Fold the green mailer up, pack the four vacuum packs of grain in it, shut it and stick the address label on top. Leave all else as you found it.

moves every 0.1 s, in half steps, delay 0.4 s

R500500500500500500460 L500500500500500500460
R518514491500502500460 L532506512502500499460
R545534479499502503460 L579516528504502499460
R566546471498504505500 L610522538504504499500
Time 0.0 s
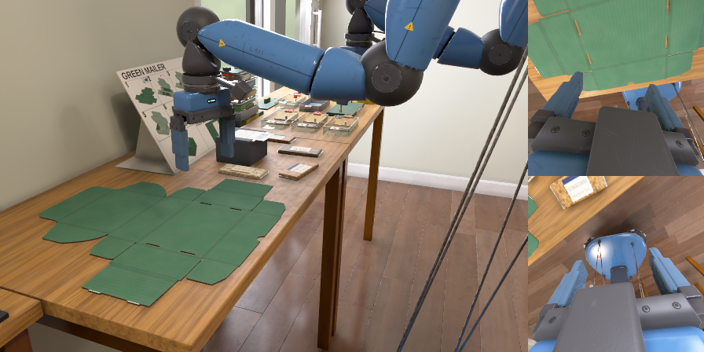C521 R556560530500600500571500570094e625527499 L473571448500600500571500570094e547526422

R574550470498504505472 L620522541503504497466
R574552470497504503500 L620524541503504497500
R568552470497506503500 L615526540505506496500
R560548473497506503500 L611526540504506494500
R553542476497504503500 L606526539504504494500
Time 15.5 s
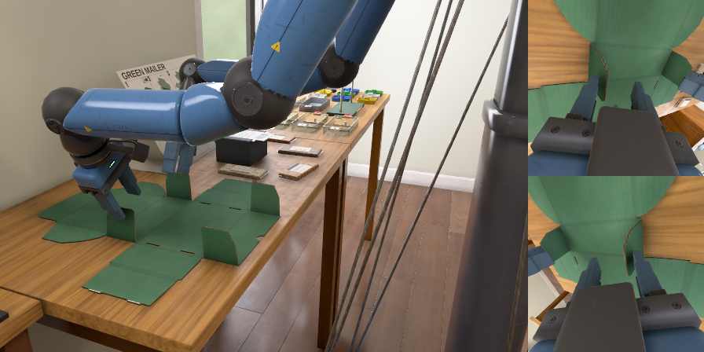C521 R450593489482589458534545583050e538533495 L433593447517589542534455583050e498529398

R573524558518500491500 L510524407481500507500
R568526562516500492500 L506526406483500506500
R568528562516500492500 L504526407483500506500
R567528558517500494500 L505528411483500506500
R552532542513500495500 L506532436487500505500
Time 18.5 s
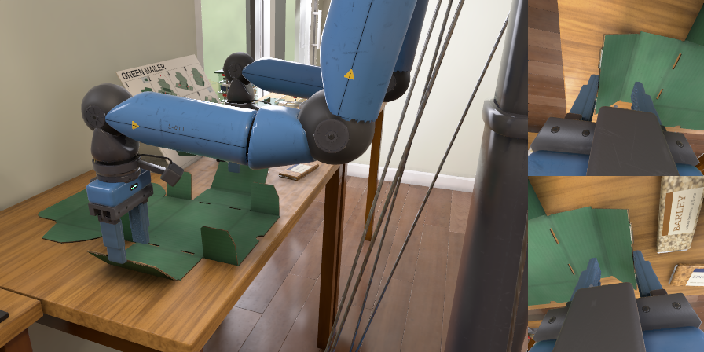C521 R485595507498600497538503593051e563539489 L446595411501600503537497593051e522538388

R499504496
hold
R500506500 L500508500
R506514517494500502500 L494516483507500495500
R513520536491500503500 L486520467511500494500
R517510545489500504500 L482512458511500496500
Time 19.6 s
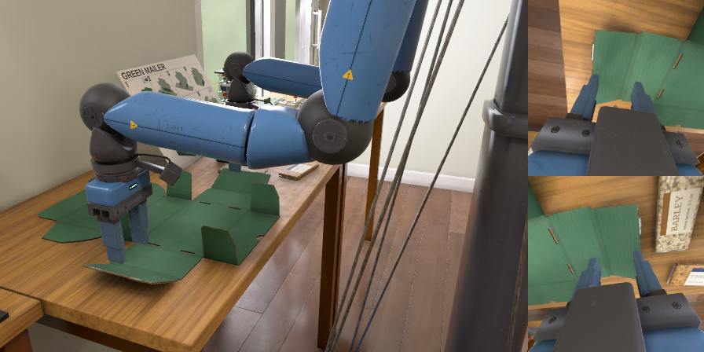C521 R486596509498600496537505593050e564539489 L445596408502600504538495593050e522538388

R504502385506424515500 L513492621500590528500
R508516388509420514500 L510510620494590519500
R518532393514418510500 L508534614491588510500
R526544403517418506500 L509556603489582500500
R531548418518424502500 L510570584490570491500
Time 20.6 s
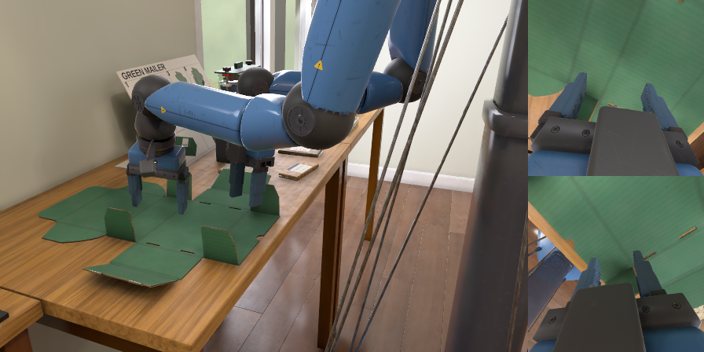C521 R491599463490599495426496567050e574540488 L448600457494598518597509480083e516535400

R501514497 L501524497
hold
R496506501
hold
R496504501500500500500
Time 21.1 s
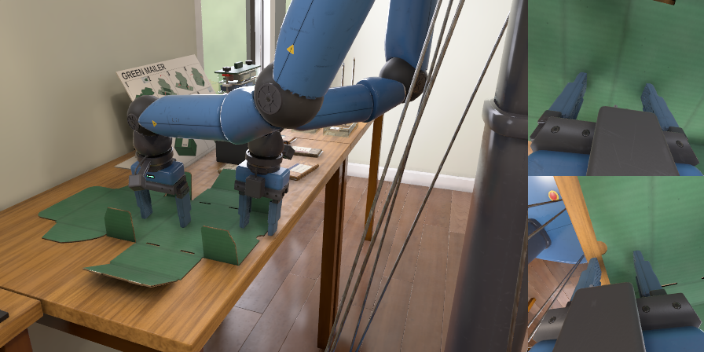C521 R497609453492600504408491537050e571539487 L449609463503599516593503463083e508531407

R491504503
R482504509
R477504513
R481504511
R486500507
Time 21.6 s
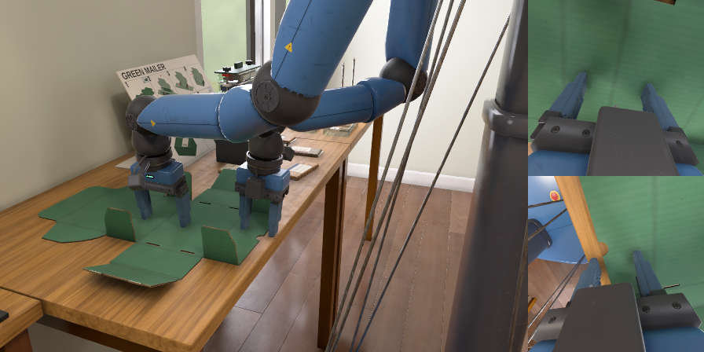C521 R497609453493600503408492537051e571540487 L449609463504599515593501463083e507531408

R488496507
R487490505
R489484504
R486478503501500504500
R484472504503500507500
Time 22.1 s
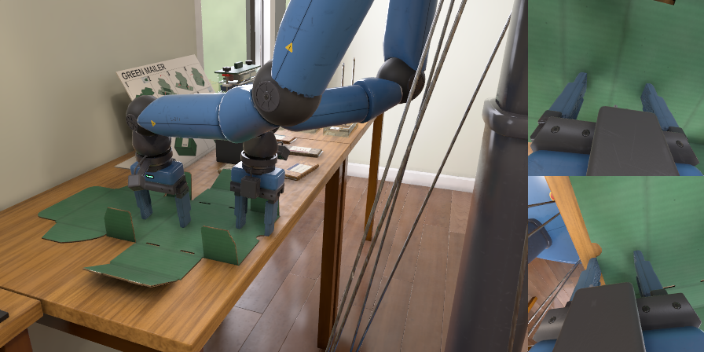C521 R495609454494600503408493538052e569540486 L448609463504599515593502463083e507531408

R481466505505500513500
R477462506507500519500
R467460510508502522500
R464462513508502522500
R467470514
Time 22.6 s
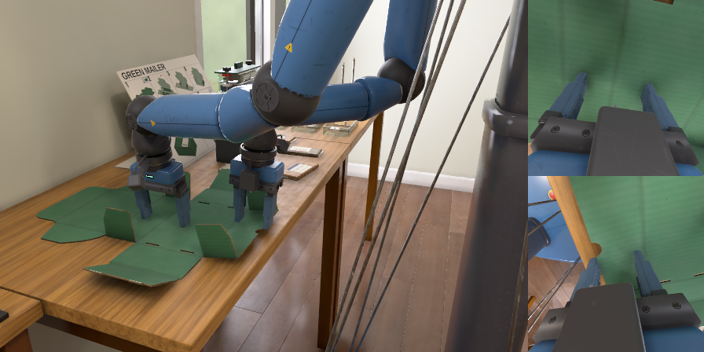C521 R494605454492600504407491537052e570540487 L448609463504599515593502463083e507531408

R467480514499500496494
R476500509492500478500
R491518503485500461460
R498518501485500465460
R498506501492500484468
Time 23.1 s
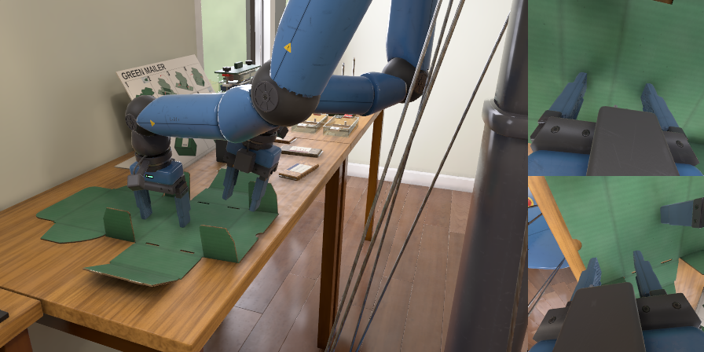C521 R487595457476597510410474536050e572540488 L448609463504599515593501463083e507531408

R500502500
hold
R498506501
R493514503
R493514503
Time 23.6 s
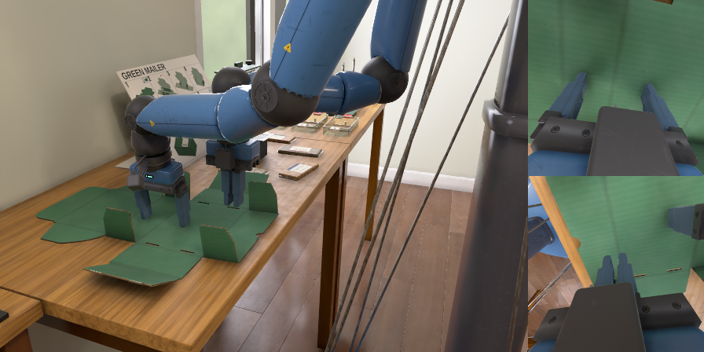C521 R484597458499600500407499537003e561539484 L448609463505599515593501463083e507531408

hold
hold
hold
hold
R496502500
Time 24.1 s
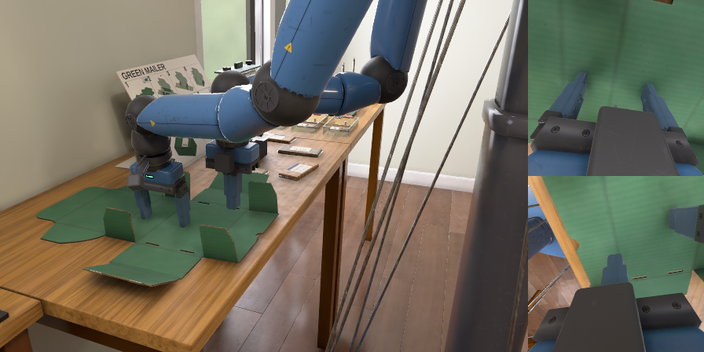C521 R484599458499600500407499537000e560539484 L448609463504599515593501463083e507531408

R494502500
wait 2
R504504499500500500540
R534518489501498504540
R565534480502498510540
R559540480503498509540
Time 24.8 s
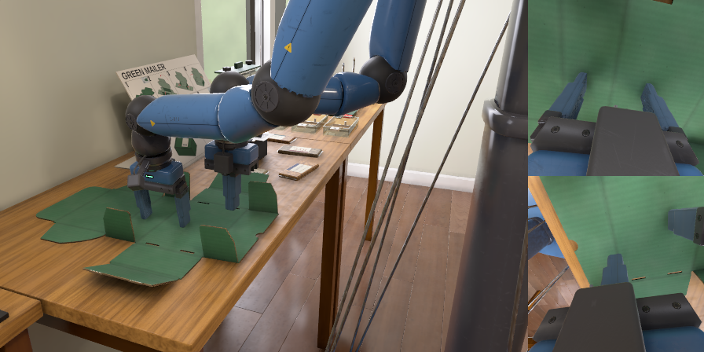C521 R484599458499600500407499537000e560539483 L448609463504599515593501463083e507531408

R535536485505498507531
R514530493
R502522499
R496512500
hold
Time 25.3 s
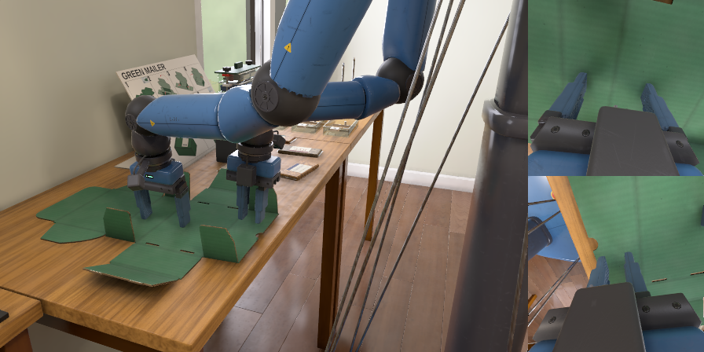C521 R494605455494600502407493536034e570540487 L448609463504599515593502463083e507531408

hold
R487504505
R476504509
R474504510
R479502508
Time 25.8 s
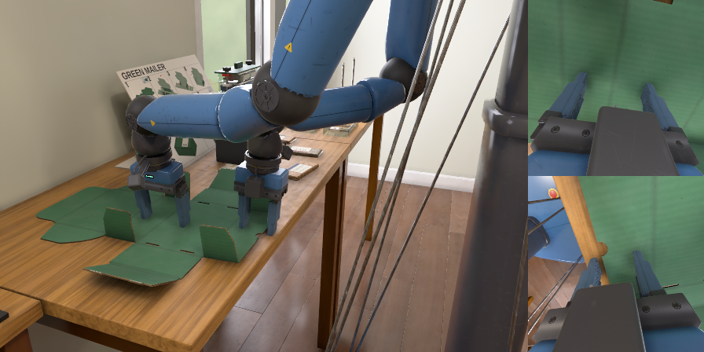C521 R496609454493600503407492536050e571539487 L448609463504599515593502463083e507531408

R481498507
R482494504
R484488504
R485482501
R484476502502502506500
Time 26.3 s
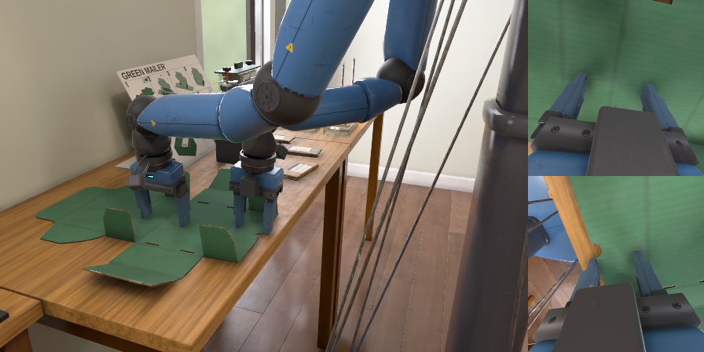C521 R494609455494600502407493535052e569540486 L448609463504599515593502463083e507531408

R482472503503502509500
R478466504506500515500
R472460506506500521500
R465458509507500525500
R458462513508502522500
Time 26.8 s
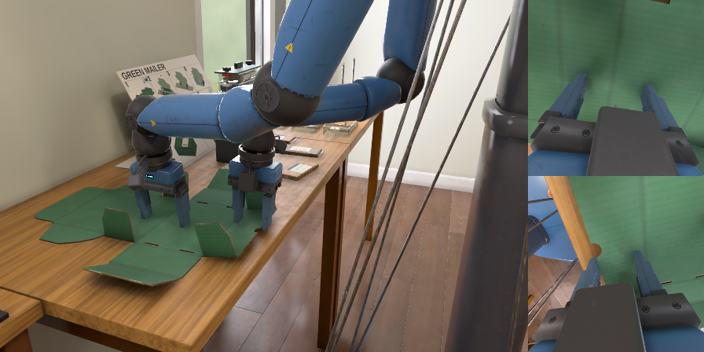C521 R494606455493600503407493536051e569540486 L448609463504599515593502463083e507531408

R454474515503502507500
R458488513497500491493
R473506508488500473500
R491518503483502461460
R496514501490500472460
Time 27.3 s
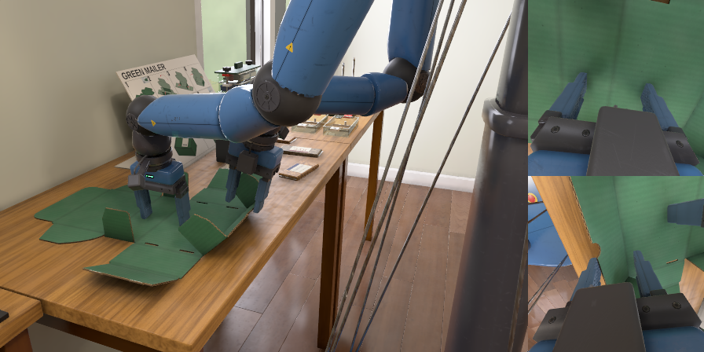C521 R488596457477597509409476535051e572540488 L448609463504599515593502463083e507531408

R496504501496500489470
hold
hold
hold
R500502500
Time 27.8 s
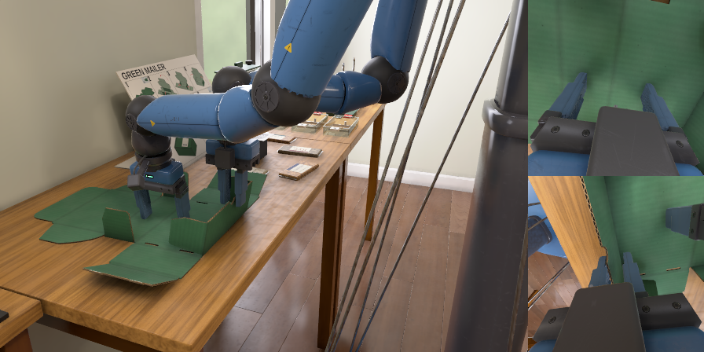C521 R484597459499600500407499536016e560539484 L448609463504599515593502463083e507531408

R498510501
R496518501
hold
R496520501
hold
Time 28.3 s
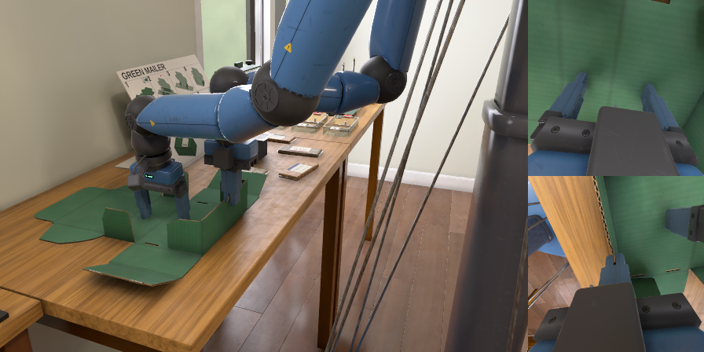C521 R483597459499600500407499536002e560539483 L448609463504599515593502463083e507531408

hold
L486498497501498502511
L466476494497498503500
L447470479487498505500
L446484458478496504500
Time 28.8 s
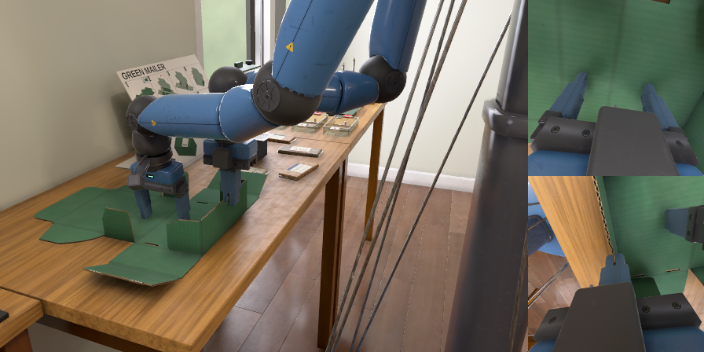C521 R483597459499600500407499536002e559539483 L448609463504599515593502462083e507531408

L450494446482496503500
L457498441488498502500
L464500437
L469500441
L482502464
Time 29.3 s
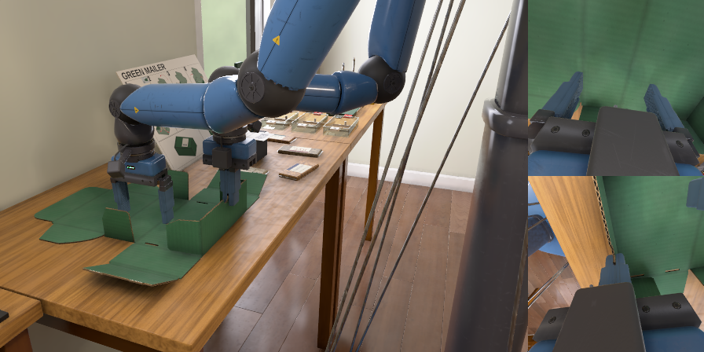C521 R483597459500600500407500536002e559539483 L438604457501600504593500464094e502528410

hold
hold
L498502501
hold
L507502495
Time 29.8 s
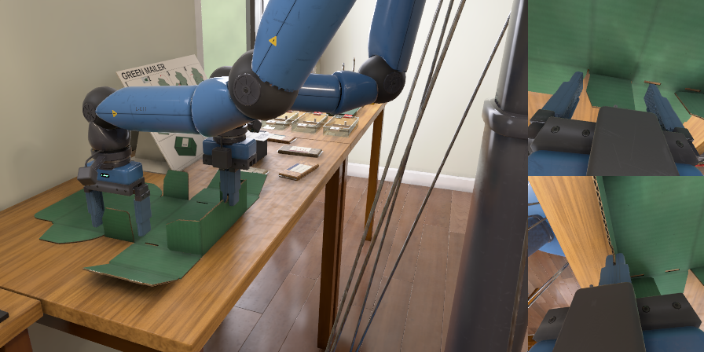C521 R483597459500600500407500536002e559539483 L431604443500600500594500465094e499528406

L515500494
L515494494499500498500
L513488495498500494500
L516480492497500493500
L522474490496500489500
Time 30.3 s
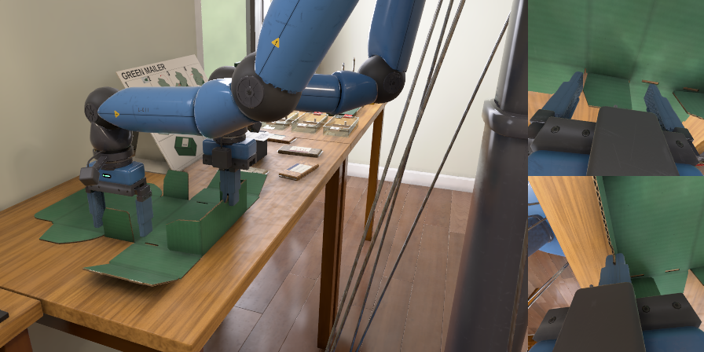C521 R483597459500600500407500536002e559539483 L433604443500600500594500465094e500529405

L527472488495500487500
L535474485495500487500
L542482482
L546488481
L548494480
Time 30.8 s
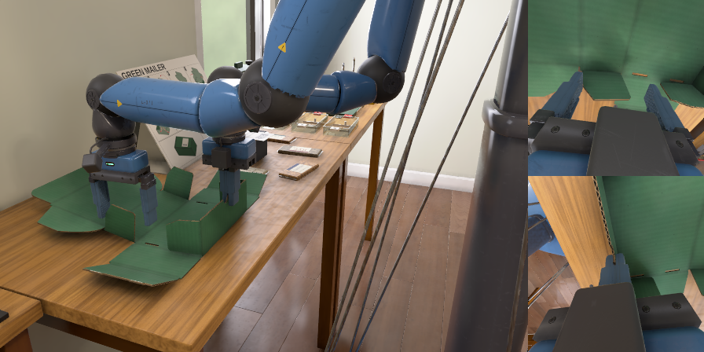C521 R483597459500600500406500535002e559539483 L436597442503600499593496465094e503530404

L548500480
L546508481
L543514484
L537520486499500496500
L531524486500500500500
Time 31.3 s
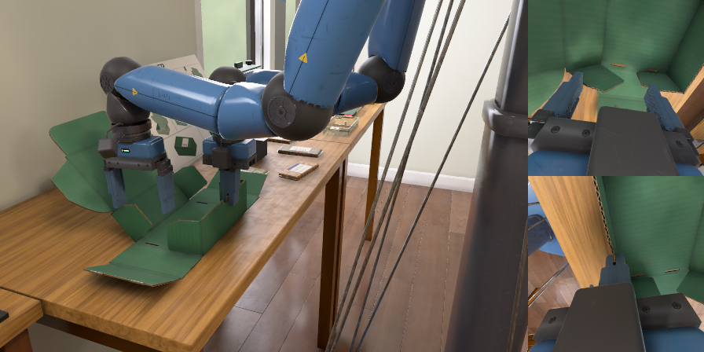C521 R483597459500600500406500535002e559539483 L446590438505600498593494465094e510534400

L516526492501500504500
L503528497502500506474
L499528498
L499528498
hold
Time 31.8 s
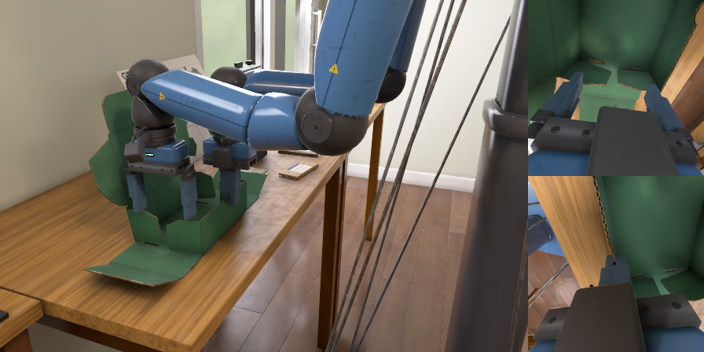C521 R483597459499600500406499535002e559539483 L455591435502600499594498465093e521537395

hold
hold
hold
hold
R503510501500498500528
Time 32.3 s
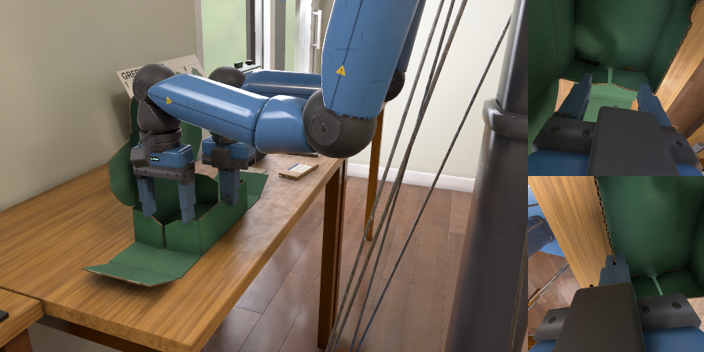C521 R483597459500600500407500537003e558538483 L457593434502600499593498465069e523538393

R503500501
R502486499
R500470500
R498452501
R499448509500506500500 L494520500501500504507
R500466545497534497500
R504490586492564495470
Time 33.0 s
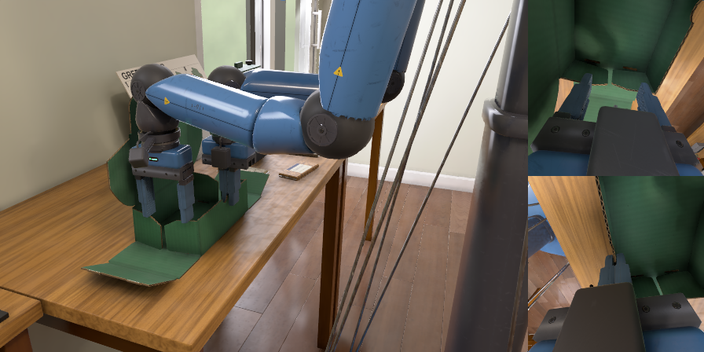C521 R483596459501600500407500536011e558539483 L456593434502600499593498465068e523538394

R509502603489578493500
R509502605487578494500 L498524501
R511504605488576496500
R511506605490574495500
R512510602490572495500
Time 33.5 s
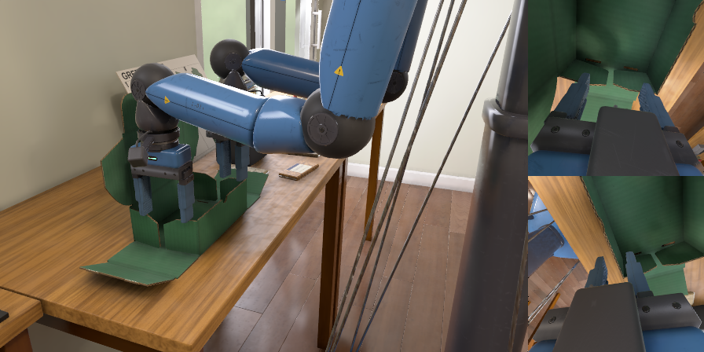C521 R485586468501600497419503558031e561539485 L455592434500600500594500465075e523538394

R511516603488570496500
R508528602488566496500
R504540597486562497500
R500556579486552497500
R493568560489540498500
